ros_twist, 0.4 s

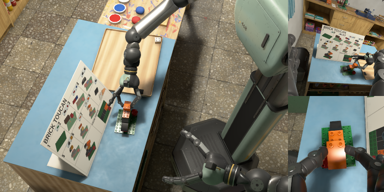R 544 -153 885, 31 63 -71, 89 -45 0, 25, tips 0 -22 144, 23 82 144, 0 21 146, -23 80 145. L 510 287 1266, 70 -67 -25, -61 -74 26, 126, tips 0 76 145, 23 -74 147, 0 -74 147, -23 -74 147. Base. Camera 733 586 2166, -18 -50 -85, -95 32 2

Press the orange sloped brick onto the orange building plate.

right_twist: {linear: {x: 0.000, y: 0.001, z: -0.009}, angular: {x: 0.00, y: 0.00, z: 0.00}}
right_gripper: {position: 0.010}
right_thumb: {thumb_x: 0.000, thumb_y: 0.003, thumb_z: -0.002}
right_index: {index_x: 0.000, index_y: 0.000, index_z: 0.000}
right_middle: {middle_x: 0.000, middle_y: -0.006, middle_z: -0.005}
right_ring: {ring_x: 0.000, ring_y: 0.000, ring_z: 0.000}
left_twist: {linear: {x: 0.000, y: 0.000, z: 0.000}, angular: {x: 0.00, y: 0.00, z: 0.00}}
left_gripper: {position: 0.126}
left_thumb: {thumb_x: 0.000, thumb_y: 0.000, thumb_z: 0.000}
left_index: {index_x: 0.000, index_y: 0.000, index_z: 0.000}
left_middle: {middle_x: 0.000, middle_y: 0.000, middle_z: 0.000}
left_ring: {ring_x: 0.000, ring_y: 0.000, ring_z: 0.000}
cmd_vel: {linear: {x: 0.000, y: 0.000}, angular: {z: 0.000}}
